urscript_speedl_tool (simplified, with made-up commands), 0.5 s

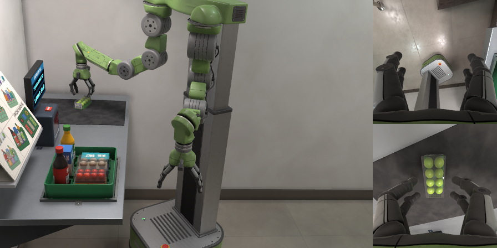R -519 886 2130, 0 100 0, 98 0 -21, 68, tips 18 -42 146, 18 42 147, -18 42 146, -18 -42 146. L 44 842 1226, 0 100 0, -99 0 11, 126, tips 18 74 147, 18 -74 147, -18 -74 147, -18 74 147. Base. Camera 968, 3 44 90, 100 -8 0

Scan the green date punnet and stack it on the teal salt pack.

right: speedl(in_tool([0.008, -0.004, 0.074, 0.00, 0.00, 0.00]), a=5)
right: rq_move(132)
right: set_thumb([0.000, 0.007, 0.000])
right: set_index([0.000, -0.011, 0.000])
right: set_middle([0.000, -0.011, 0.000])
right: set_ring([0.000, 0.011, 0.000])
left: speedl(in_tool([0.000, 0.000, 0.000, 0.00, 0.00, 0.00]), a=5)
left: rq_move(0)
left: set_thumb([0.000, 0.000, 0.000])
left: set_index([0.000, 0.000, 0.000])
left: set_middle([0.000, 0.000, 0.000])
left: set_ring([0.000, 0.000, 0.000])
set_base([0.000, 0.000, 0.000])
